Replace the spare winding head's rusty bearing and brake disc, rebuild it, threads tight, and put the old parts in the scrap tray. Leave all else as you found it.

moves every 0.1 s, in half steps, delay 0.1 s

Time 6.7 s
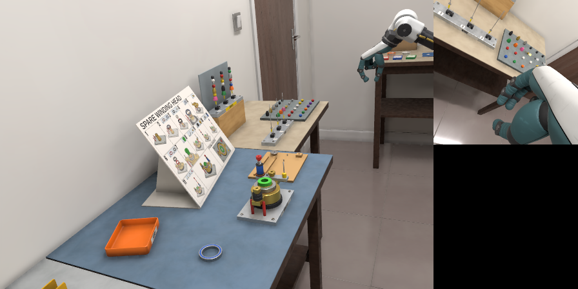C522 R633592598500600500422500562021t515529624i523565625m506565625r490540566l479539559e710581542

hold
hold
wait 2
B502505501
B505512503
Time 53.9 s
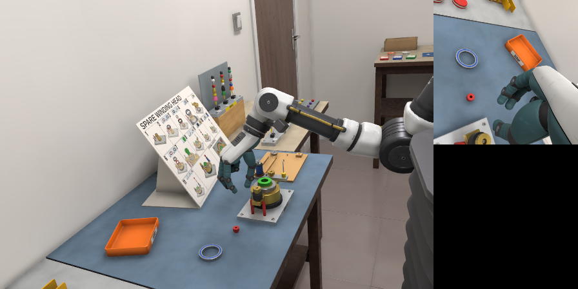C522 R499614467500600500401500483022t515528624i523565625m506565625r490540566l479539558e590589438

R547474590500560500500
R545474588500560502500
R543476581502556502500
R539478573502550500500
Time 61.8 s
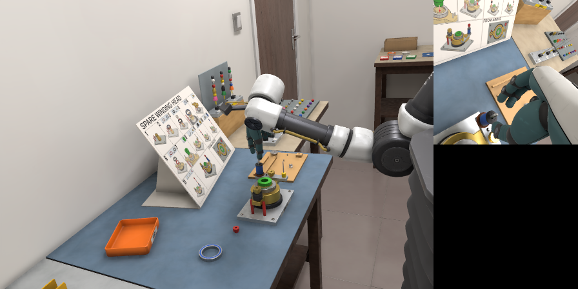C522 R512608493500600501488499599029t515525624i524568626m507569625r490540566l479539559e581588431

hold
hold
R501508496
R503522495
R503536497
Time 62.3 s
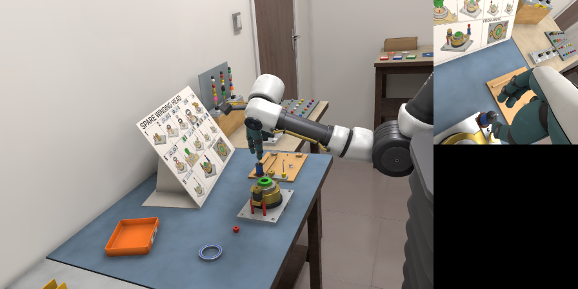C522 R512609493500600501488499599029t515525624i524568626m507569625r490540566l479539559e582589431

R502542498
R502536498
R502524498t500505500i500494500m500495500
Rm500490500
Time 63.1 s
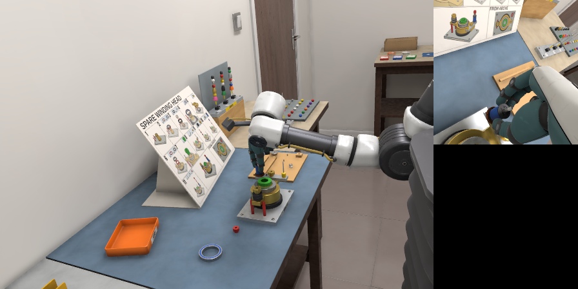C522 R513618493500600501488499599017t515530625i524562626m507562626r490540566l479539559e584590430

Rt501507497i499496498m499496498r500500498l500500499
Rt501512496i499493497m499493497r500500497l500500497
Rr500500497
Rr500500497l501500497
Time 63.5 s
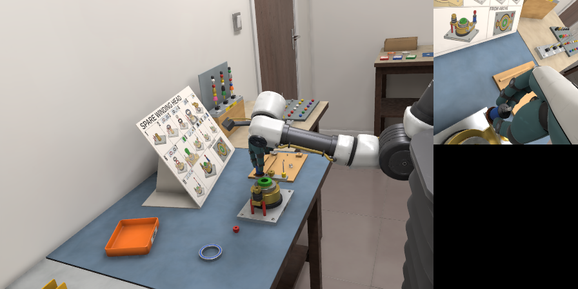C522 R513618493500600501488499599015t515531624i524561625m506561625r490540564l479539557e584590430

Rt501512497r500500497
R500492498r500500497l501501498
R500482498t501508498i499496499m500497499r500500497l500501498
R502470498t501507498l500500498
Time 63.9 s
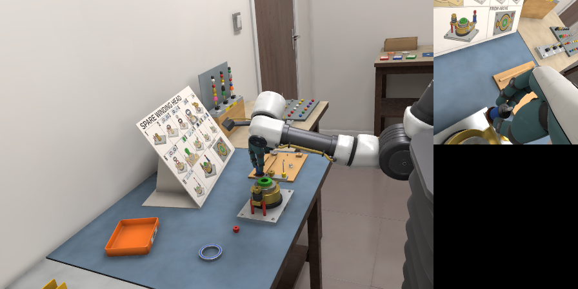C522 R513617493500600501488499599014t515532624i524561625m506561625r490540561l479540555e584590430

R502452498r500501497l500500498
R500428498l500501498
R502422500
R509436504
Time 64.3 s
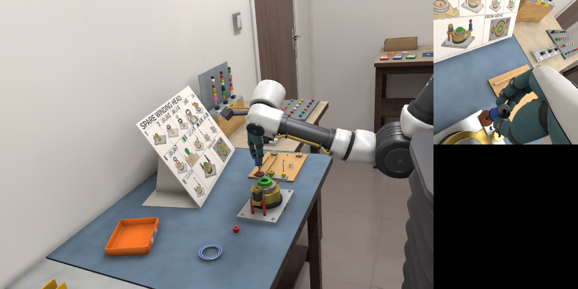C522 R512607493499600501488499599015t515531624i524561625m506561625r490541557l479541552e581588432

R520466516r499501499l500501499
R531506530
R544542541
R552560550r500502499
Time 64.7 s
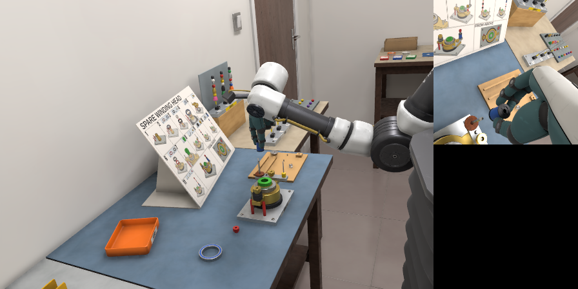C522 R517603498500600501488499599015t515531624i524561625m506561625r490542557l478542551e587588438

R556570555
R556572555
R553572552
R547570545t500509498i499494499m500496499
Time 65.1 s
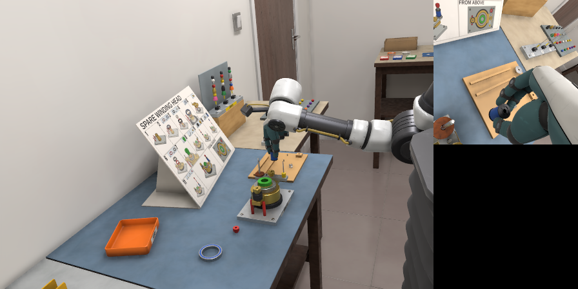C522 R528618509500600501488499599015t515531624i524561625m506561625r490543556l478542551e602588446

R536562531t500508498
R518548514t501510497i499494498m500495498
R505534503t501508498i499495498m500496498
R500522498i499496498
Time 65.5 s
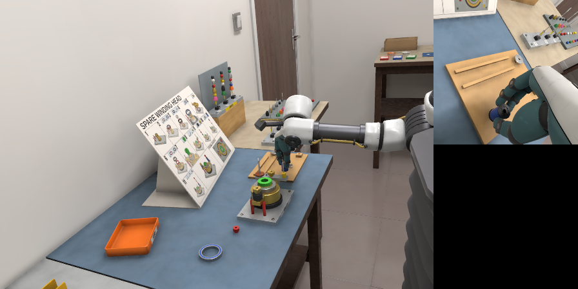C522 R534631515500600501488499599015t515531624i524561625m506561625r490543556l478542551e607588447

R500512498m500497499
hold
hold
hold
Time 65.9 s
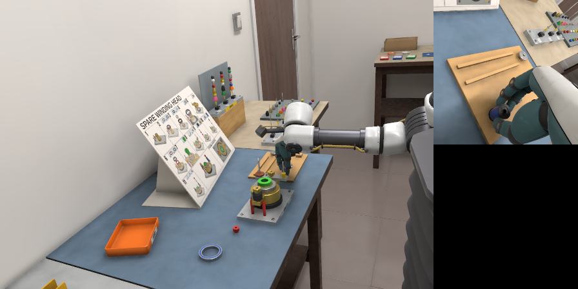C522 R534634515500600501488499599015t515531624i524561625m506561625r490543556l478542551e606589446

Rt500504499i499498499m500498499
Rt500499500i500499500m500499500
Rt500498500i500502500m500502500
R500494498t500496500i500504500m500505500
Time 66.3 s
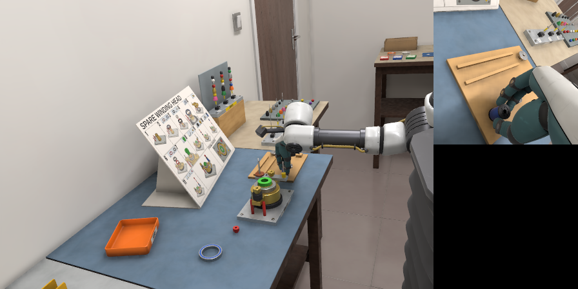C522 R534634515500600501488499599017t515530624i524562625m506561625r490543556l478542551e606589446

R500484498t500495500i500506500m500507500r500499502l500499501
R500466498t500497500r500496504l501497503
R503436493r500499505l500499504
R503416485t500495500i500506500m500505500r500499503l500499503
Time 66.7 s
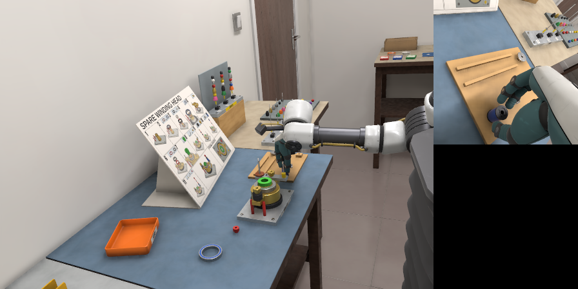C522 R534629515499600501488499599027t515525624i524567625m506568625r490541559l478540553e607588448

R506426464t500483500i500517500m500517500r500501504l500501504
R507446441t500482500i500518500m500518500l501499504
R503468415500502498500r500501503l501499504
R493478397r500500502
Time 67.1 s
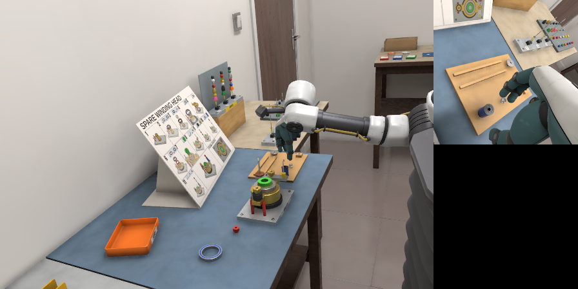C522 R536616507499600502488498599060t515510624i524584625m506584625r490541563l478539558e609590445

R471482392
R448480399498502500500r500499501
R429482413r500499501
R420484428498502498500
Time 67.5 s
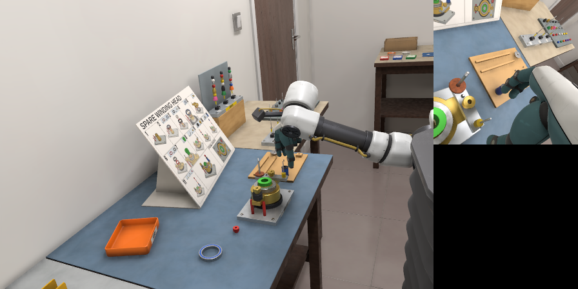C522 R528612486499600501489499599065t515507624i524587625m506587625r490541565l479539559e595594424

R427490449
R445498467
R470514484
R490522492
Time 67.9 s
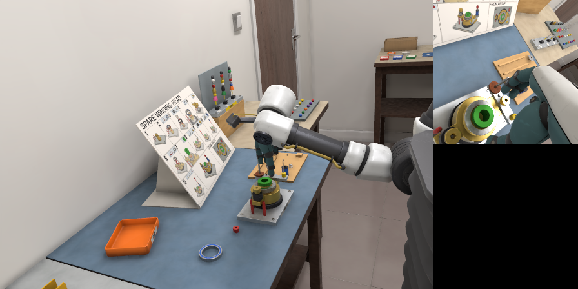C522 R515612477501600500490500600066t515507624i524587625m506587625r490540566l479539560e583592416

R499516496
hold
hold
hold
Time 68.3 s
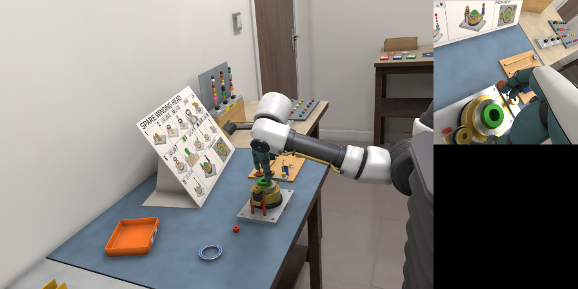C522 R514615476500600500490500600066t515507624i524587625m506587625r490540566l479539560e583592415

R500508498500502500500
R500520500
R502532500
R502536498
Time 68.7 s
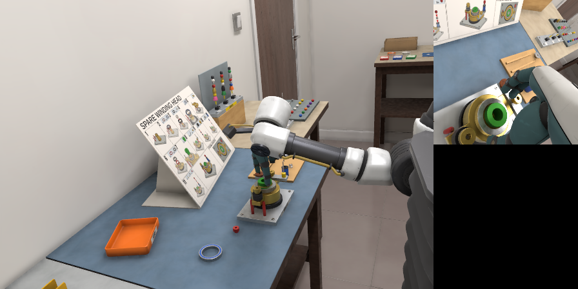C522 R514619476500600500491500600066t515507624i524587625m506587625r490540566l479539560e584593415

R502532498
R500520498t500506500i500494500m500494500
R500508498t500511500m500489500
Rt500505500i500494500m500495500
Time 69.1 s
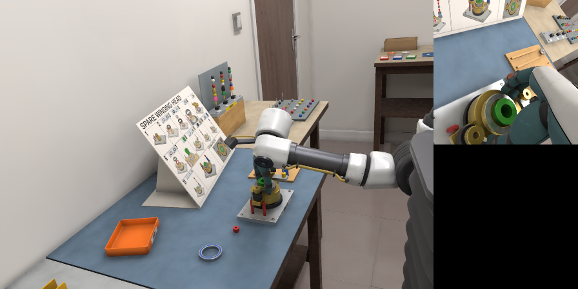C522 R514624476500600500491500600056t515511624i524583625m506582625r490540566l479539560e586593415

Rt500499500i500499500m500499500
Rt501514499i499493500m500493499r500500499l500500499
Rt502530494i498486498m499485496r500500497l501500497
Rt504541489i498480497m499480494
Rt504539489r500500497l501501497
Rt504540488i498478496m500478494r500500497l501500497
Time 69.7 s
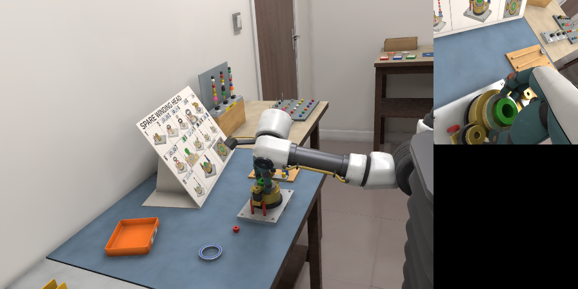C522 R514624476500600500491500600052t515514624i524581625m505581625r490540563l479539556e586593415

Rl500500498
Rt504538489i498479496m500479494r500500497l500500498
Rt503534491i498481497m500481495l500500498
R502496498500476500500t502528494i498484498m500485497r500501497l500501498
R502498498500434500500t502525495i498486498m501486497l500501498
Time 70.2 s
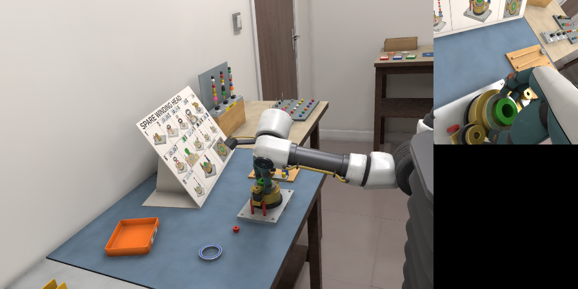C522 R514624476500600500489500599052t515514624i524581625m505581625r490540559l479539553e587594415

R502498498500402502500t499523496i499487499m501488498
R500496498500390502500t496522496r499501499l500501499
R500496498500388500500t496524495i499486498m501487497l500501499
R500498498500390500500t498529493i499484497m501484496r500501499
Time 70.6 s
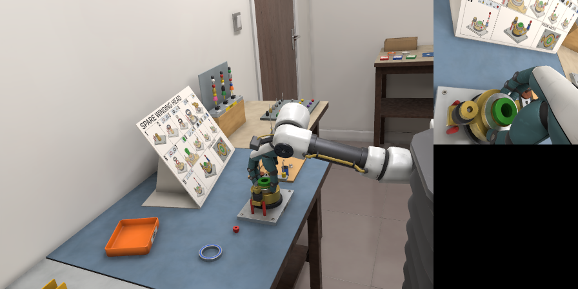C522 R514624476500600500429500571053t516513625i524581626m506581626r490541557l478541552e602595426

R502498500500392500500t501535491i498481497m500481495r500501499l500501499
R502496500500392500500t502538490i498481497
R502496500498392500500t503537490
R502496500498390500500t503536491i498482497r500501500
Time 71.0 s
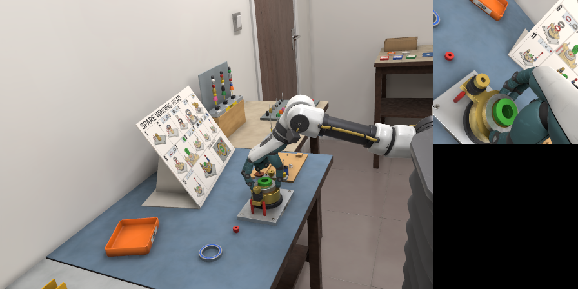C522 R514624476500600501400500501052t514514624i525580625m506580625r490542556l478542551e608589446

R500496500498404500500t503534491i498483497m500483495
R500496500500446500500t503531493i498484498m500484496
R500496500500482500500t502528494i498486498m501485496
Rt501527495m501486497
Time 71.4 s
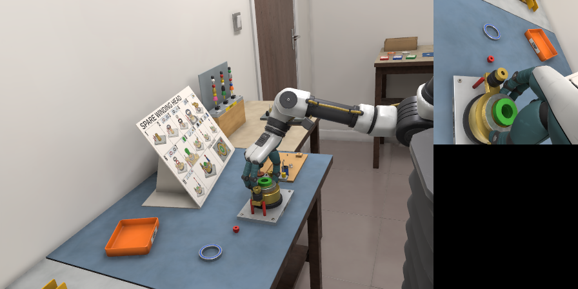C522 R514624477500600500413500450052t515513624i525580625m506580625r490543556l478542550e604584454

Rt501526495i498487498m500487497
Rt501522497i498489499m500489498
Rt500509499i499495500m500495499
R502496500500498500500t500499500i500501500m500501500
Rt500497500i500503500m500503500
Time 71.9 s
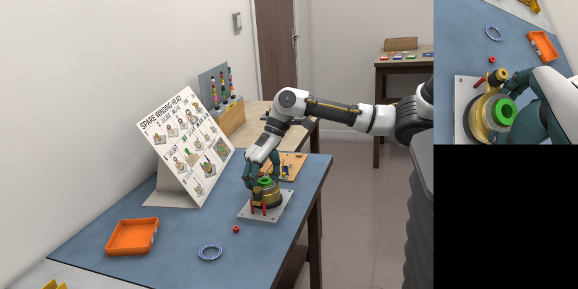C522 R514624477500600500414500450054t515512624i525581626m506582626r490543556l478542550e603584454

R502498498500504500500t500496500i500504500m500504500
R502498498500538500500t500491500i500508500m500508500r500498503l500499503
R501498496500580500500t500494500i499507500m500506500r500497504
R501498496500602500500t500498500i499502500m500501500r500498507l501498506
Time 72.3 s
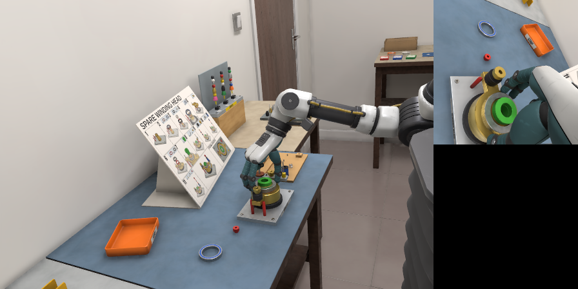C522 R514624477500600500403500474070t515505625i525589626m506589626r490541559l478541553e608586451

R501496496500608500500i499498500l501499503
R499496496502608500500r500500504
R499496496502608500500i500500499r500500503l500499504
R499498496502610500500t501511500i500489500m500489500
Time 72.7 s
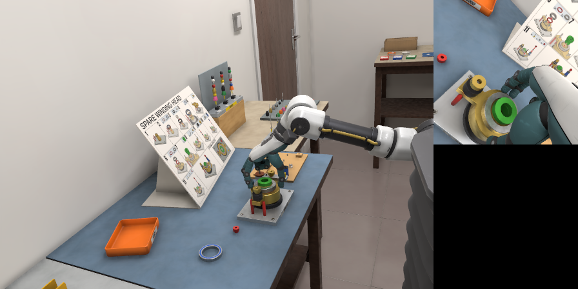C522 R514624477500600499412500548067t514506625i524588625m506588626r490540564l479539557e605594431

R498498498502612500500i500489500r500500502
R498498498502612498500t501500500i500499500m500499499
R499498496502612498500t500503500i499500500m500500499r500500499l501500499
R501498496502584498500t501511499i499497500m500497499r500500497l501500497
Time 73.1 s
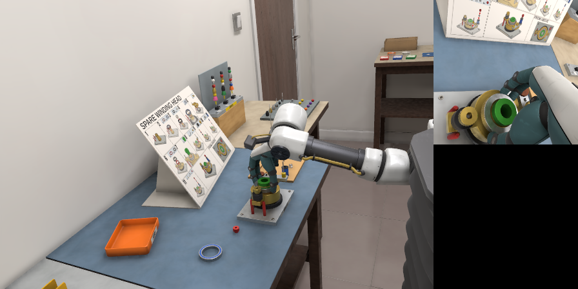C522 R514624477499600500472500596058t515510625i524583625m506583625r490540566l479539560e590594416

R499496496502540500500t501516498i499493499m500493498
R502498498500482500500i499492499r500500497l501500497
R502498500500430500500t501517498i499489499m500489498r500500497l501501497
R502496500500400500500r500500497
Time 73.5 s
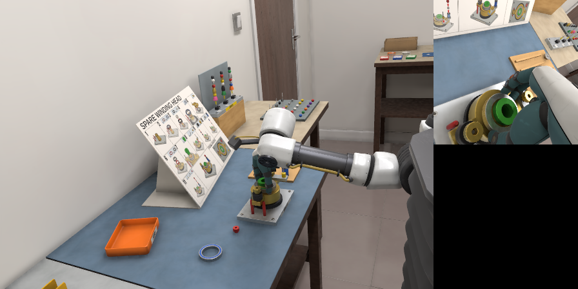C522 R514624476500600500468500595054t515513624i523581625m506581625r490540562l479539556e591595416

R502496500500390500500r500500497l500500498
R502496498500390500500m500491499r500500497l500500498
R502496498502390500500
R502496498500392500500
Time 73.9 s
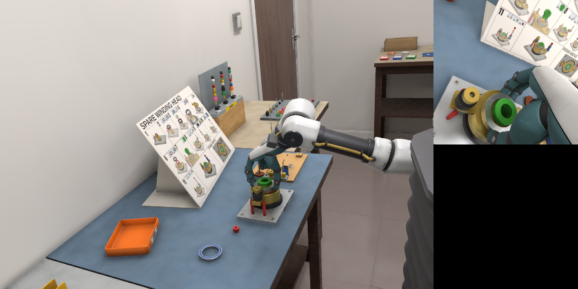C522 R514624477500600500411500545053t516513625i524581625m506581625r491540559l479539553e605594432

R502496498498394500500t499518497r499501498l500501499
R502498498498392500500
R502498498500390500500
R502496500498408500500t500510499i500495500m500495499
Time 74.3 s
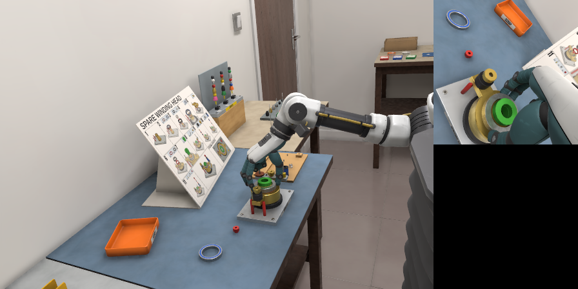C522 R514624477500600501404501471053t515513624i524581625m506581625r490541557l479540552e607586451

R502496500498446500500t500501500i500499500m500499500r500500501
Rt501498500i500502500m500502500
Rt500496500i500504500m500504500
R502496498500520500500t500494500i500506500m500506500r500500502l500500502
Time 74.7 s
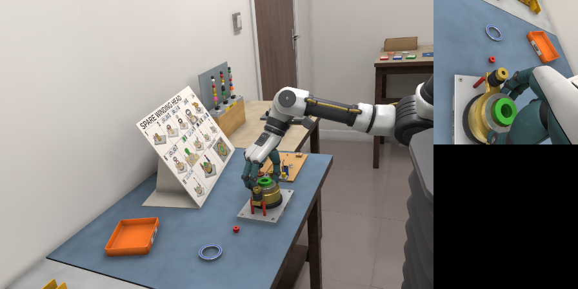C522 R514624477500600500414500450058t516511624i524584626m506584625r490541558l479541552e604584454

R502498498500562500500t499495500m500505500r500498503l501498503
R501498496500596500500i500502500m500502500r500498503l500499505
R501496496500608500500r500500505
R499496496500608500500i500499500l500500503
